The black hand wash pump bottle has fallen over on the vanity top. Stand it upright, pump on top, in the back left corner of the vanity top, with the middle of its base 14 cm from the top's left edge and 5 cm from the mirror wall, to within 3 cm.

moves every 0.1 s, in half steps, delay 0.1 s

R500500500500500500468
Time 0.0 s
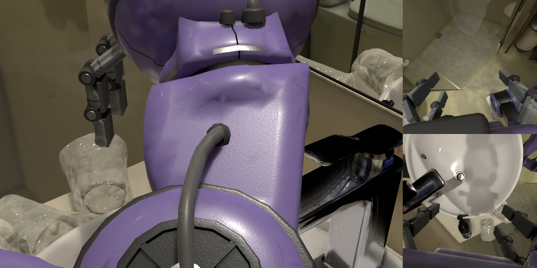C533 R495572367500600500401500512128e499547291 L312669331508575566599502486128e295591214

R498508513503496496500
R496520531504488491500e496474502
R493530551506480486500e494462510
R488536565510474484500e493464517
R486540573513472482500e491464522
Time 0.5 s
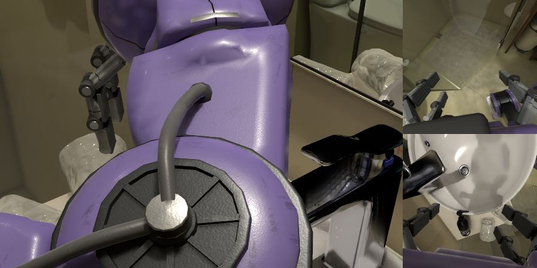C533 R494578377509599504400509499128e498540294 L311669331508575566599502486128e295591213

R484542578514472479500e489460526
R484542578514470479500
R484540578515468481500
R486544577515470481500
R489546575514470479500
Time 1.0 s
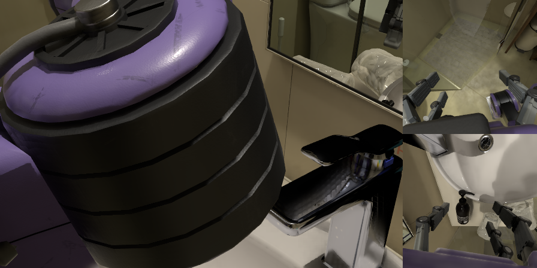C533 R490590398525595519408529474096e492526303 L312669331508575566599502486128e295591213

R494546566513472482500
R499544555512474485500
R505542540510480488500
R506534529508484489500
R505522518505488493500
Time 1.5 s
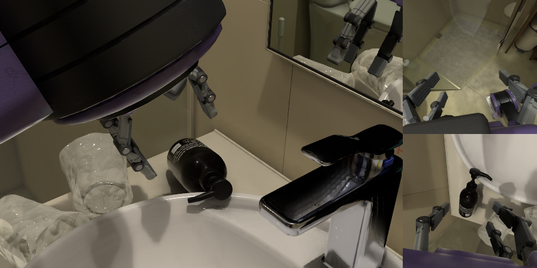C533 R490602411533589533420545459096e486518313 L311669331508575566599502486128e295591213

hold
hold
R500500500
hold
R505512506
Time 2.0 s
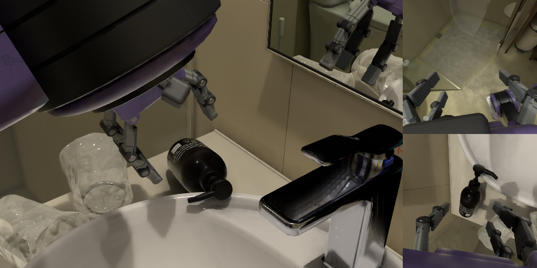C533 R490603412533588535422546458096e486518313 L311669331508575566599502486128e295591214

R512530514
R518550522
R521560527
R523562527
R522558525
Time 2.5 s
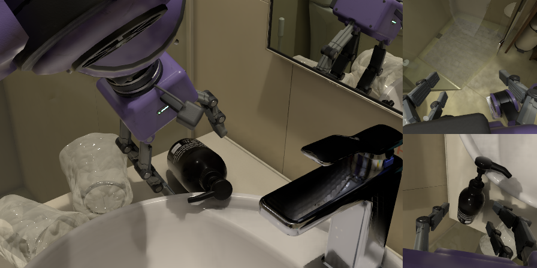C533 R495616418533588534422546458096e481518325 L311669331508575566599502486128e295591213

R517548520
R513538516
R508524512
hold
hold
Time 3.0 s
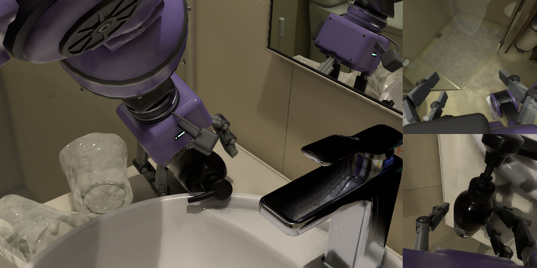C533 R498625422533588535422546458096e478521332 L311669331508575566599502486128e295591213

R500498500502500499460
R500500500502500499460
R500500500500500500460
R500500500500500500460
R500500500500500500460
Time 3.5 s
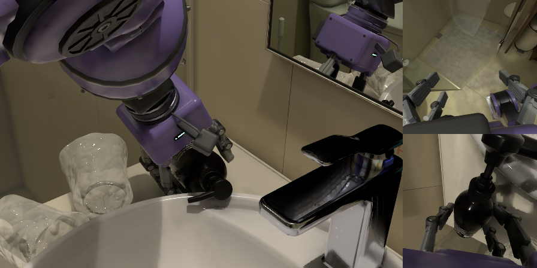C533 R498625422533588535422546458062e478521332 L311669331508575566599502486128e295591214

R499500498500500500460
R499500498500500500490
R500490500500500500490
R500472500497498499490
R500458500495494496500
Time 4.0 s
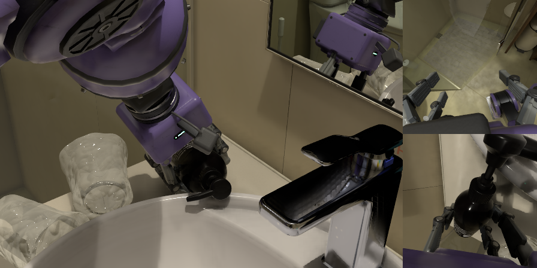C533 R498622422533588535422546457061e478520331 L312669331508575566599502486128e295591214

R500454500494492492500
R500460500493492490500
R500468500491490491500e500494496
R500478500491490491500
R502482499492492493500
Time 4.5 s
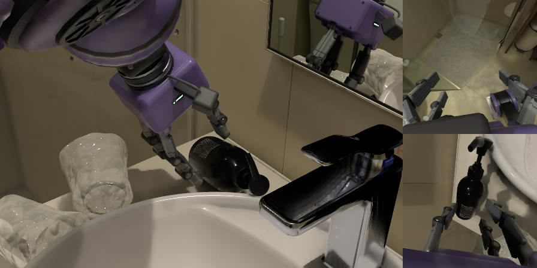C533 R498612421537587532430549447063e478517328 L311669331508575566599502486128e295591214

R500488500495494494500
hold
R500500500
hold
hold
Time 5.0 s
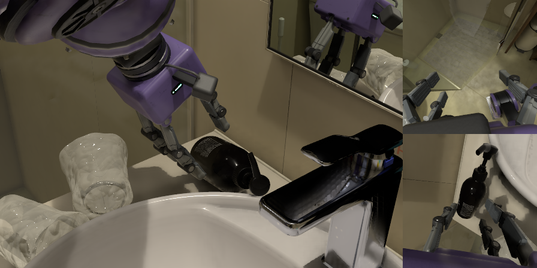C533 R498611421539587530433549444055e478517329 L312669331508575566599502486128e295591213

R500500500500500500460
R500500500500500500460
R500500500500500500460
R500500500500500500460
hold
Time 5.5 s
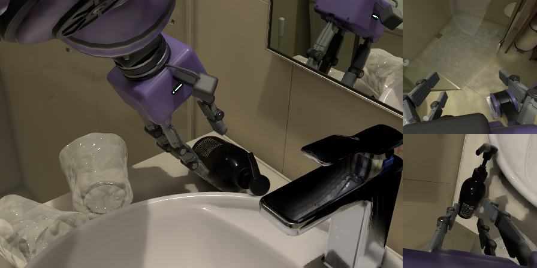C533 R498611421539587530433549444044e478517329 L311669331508575566599502486128e295591213

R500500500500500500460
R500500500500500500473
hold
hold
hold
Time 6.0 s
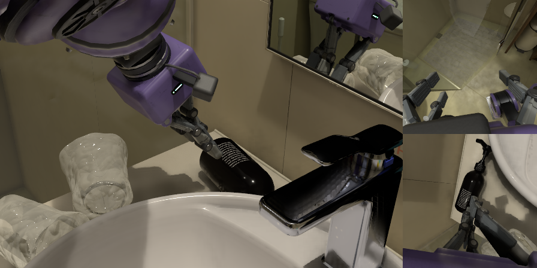C533 R498611421539587530433549444000e478517329 L311669331508575566599502486128e295591213

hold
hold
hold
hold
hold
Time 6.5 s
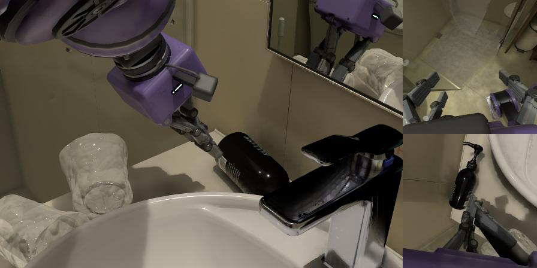C533 R498611421539587530433549444000e478517329 L311669331508575566599502486128e295591213

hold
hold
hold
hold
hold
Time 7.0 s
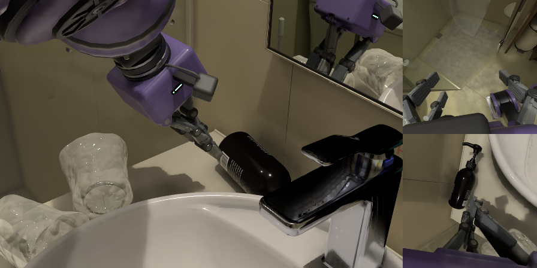C533 R498611421539587530433549444000e478517329 L311669331508575566599502486128e295591213

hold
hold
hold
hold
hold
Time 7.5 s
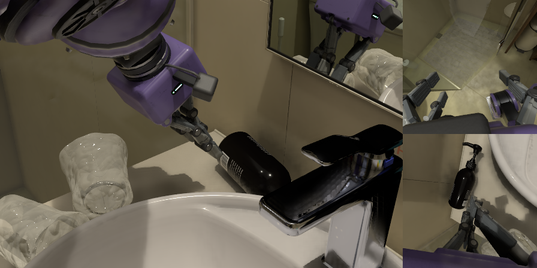C533 R498611421539587530433549444000e478517329 L311669331508575566599502486128e295591213

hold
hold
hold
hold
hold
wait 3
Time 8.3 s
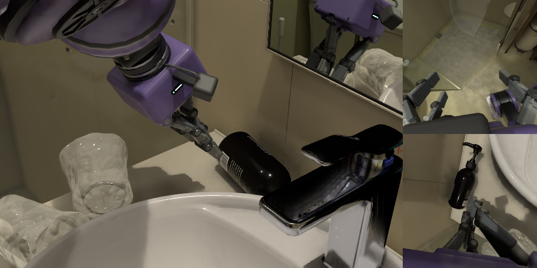C533 R498611421539587530433549444000e478517329 L311669331508575566599502486128e295591213

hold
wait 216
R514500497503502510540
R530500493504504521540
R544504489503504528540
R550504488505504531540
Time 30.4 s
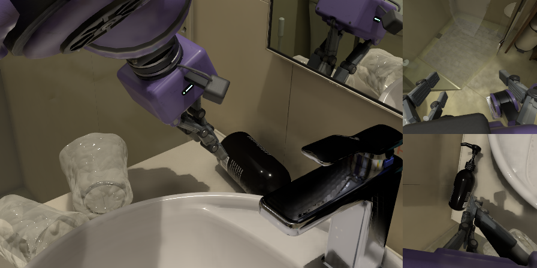C533 R502611420530590531427543446000e482520324 L311669331508575566599502486128e295591213

R552502487507504535540
R553500488507504535540
R549500490507506530540
R543502491505504527534
R532500492504502521500
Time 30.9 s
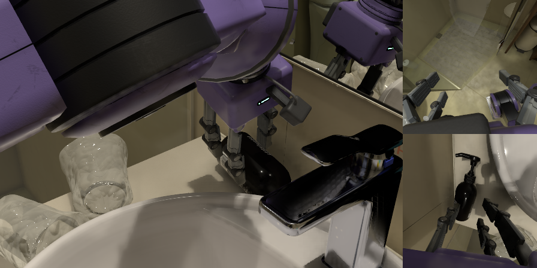C533 R516611417504593536415522452067e487528320 L312669331508575566599502486128e295591214

R524500494504502516500
R512500498
hold
R498500501500500500500
hold
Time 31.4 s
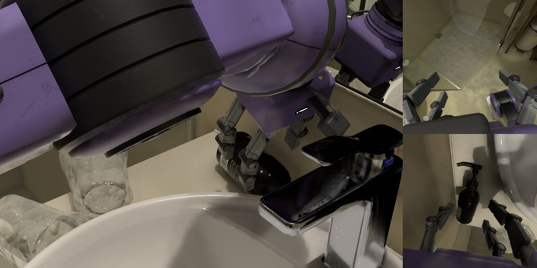C533 R520612416495593537413514453078e487530321 L312669331508575566599502486128e295591213

R500500500
R499502503
R497518508
R497536515
R498548519
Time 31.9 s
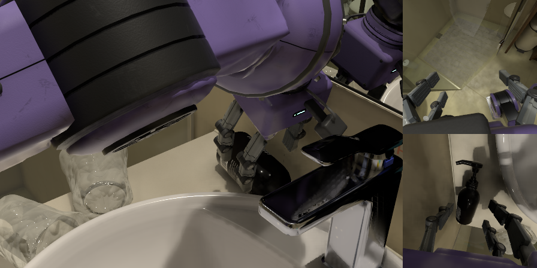C533 R520615418495593537413514453078e486532324 L311669331508575566599502486128e295591213

R497550520
R498544517
R498534514
R499526512
R497522508
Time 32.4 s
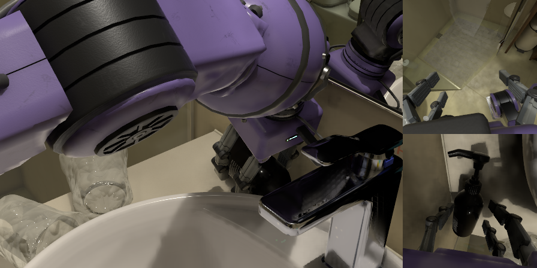C533 R519626422494593537413514453078e483538332 L311669331508575566599502486128e295591213

R498512505
hold
hold
R500500500503500501460
R500500500501500502460
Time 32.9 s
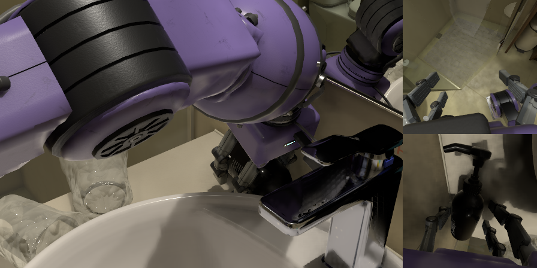C533 R519628423494592538413514453078e483539332 L311669331508575566599502486128e295591213

R500500500500500500460
R499502498500500500460
R502502499500500500460
R502502499500500500490
R500500500499500498490
